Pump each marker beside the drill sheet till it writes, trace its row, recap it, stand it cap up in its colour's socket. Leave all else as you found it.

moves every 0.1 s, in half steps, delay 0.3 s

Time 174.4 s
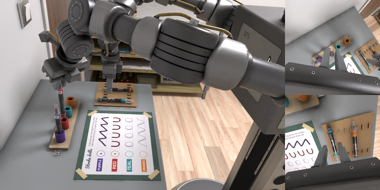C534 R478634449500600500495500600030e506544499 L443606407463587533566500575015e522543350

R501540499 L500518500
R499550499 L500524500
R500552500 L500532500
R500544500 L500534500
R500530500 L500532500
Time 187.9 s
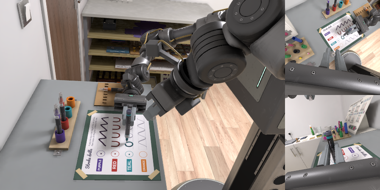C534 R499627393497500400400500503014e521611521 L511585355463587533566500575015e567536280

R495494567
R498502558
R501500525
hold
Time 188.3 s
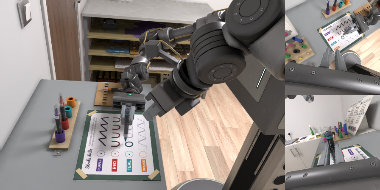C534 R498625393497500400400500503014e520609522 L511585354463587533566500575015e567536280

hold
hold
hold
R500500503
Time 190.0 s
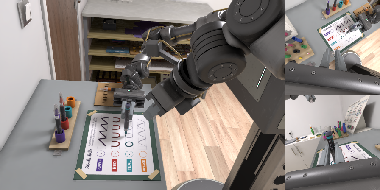C534 R498627401497499400400500503014e523610527 L511585355463587533566500575015e567536280

R519502515
R512502519
R503502520
R494502519
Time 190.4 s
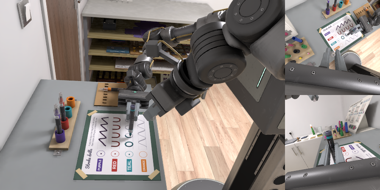C534 R502627399497500400400500503014e524611528 L511585355463587533566500575015e567536280

R485502516
R476502511
R475502501
R476500494
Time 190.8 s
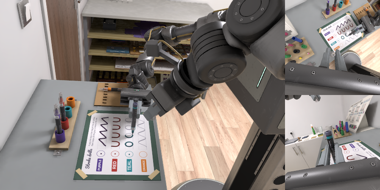C534 R504627403497499400400500503014e526610531 L511585355463587533566500575015e567536279

R483500486
R490500485
R495492487
R499484501
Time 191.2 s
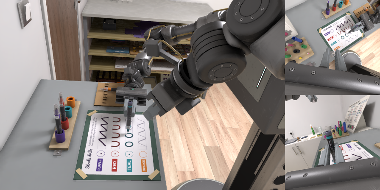C534 R499627404497500400400500503014e525609530 L511585355463587533566500575015e567536279

R498486537e507476531
R495496567
R495510561
R501518528
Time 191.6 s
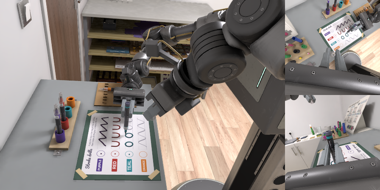C534 R498625402497500400400500503014e524609528 L511585355463587533566500575015e567536280

R504514498
R507506484
R515502484
R522500491
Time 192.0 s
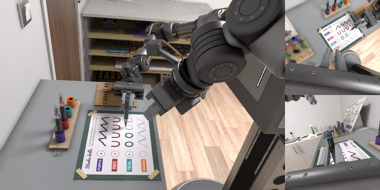C534 R497626412497500400400500503014e527606536 L511585355463587533566500575015e567536279

R527500501
R524502506
R519502512
R512502517
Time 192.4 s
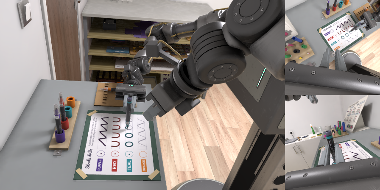C534 R499627409497500400400500503014e527607535 L511585354463587533566500575015e567536279

R502502518
R492502520
R482502516
R476500511
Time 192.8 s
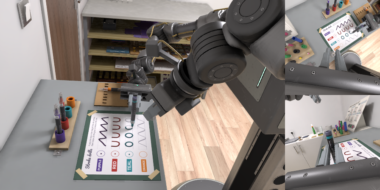C534 R503627411497500400400500503014e529607537 L511585355463587533566500575015e567536279

R475500501
R476502494
R483502486
R488500483
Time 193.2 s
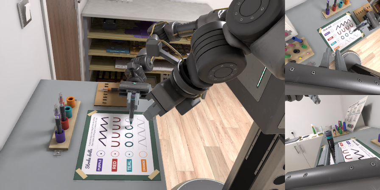C534 R501627414497499400400500503014e529606539 L511585355463587533566500575015e567536279

R495490487
R497484500
R497486535
R495494567
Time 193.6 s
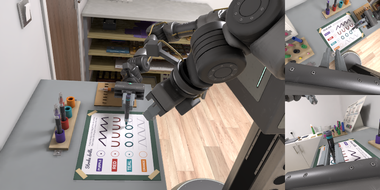C534 R497627412497500400400500503014e528606536 L511585355463587533566500575015e567536279

R496500560
hold
hold
hold
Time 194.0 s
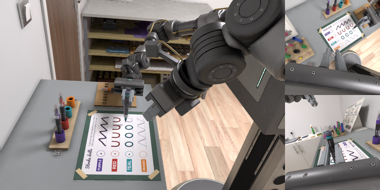C534 R496625418497500400400500503014e530604541 L511585354463587533567500575015e567536279

hold
R501500501
hold
R500510503
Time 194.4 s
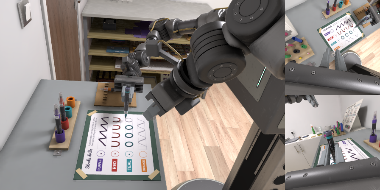C534 R496625421497500400400500503014e531603543 L511585354463587533566500575015e567536279

R500518503
R504516496
R508506488
R515502487
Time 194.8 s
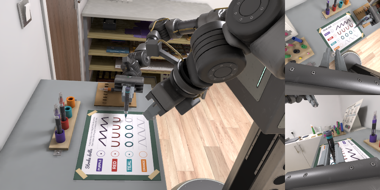C534 R496625421497500400400500503014e531603543 L511585355463587533566500575015e567536279

R522500491
R525500499
R524500506
R519502515
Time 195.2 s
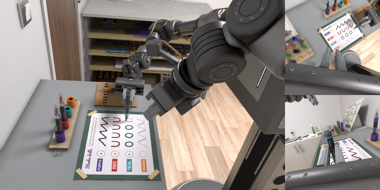C534 R498627420497499400400500503014e531605542 L511585355463587533566500575015e567536279

R513502518
R502502518
R494502519e502486510
R484502515
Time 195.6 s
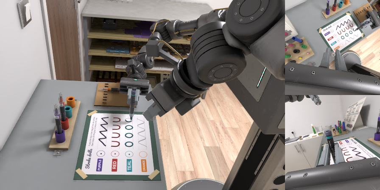C534 R502627421497500400400500503014e533605544 L511585355463587533566500575015e567536279

R476500511
R475502501
R474500492
R481500485
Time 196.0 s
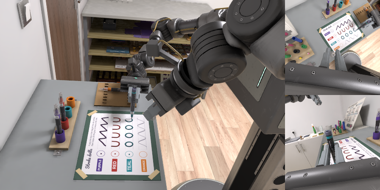C534 R502627424497499400400500503014e534603546 L511585355463587533566500575015e567535279

R488498483
R494492489
R498484496
R500484500
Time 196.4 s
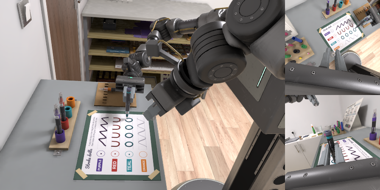C534 R497627423497500400400500503014e532603544 L511585355463587533566500575015e567536279

hold
hold
hold
hold
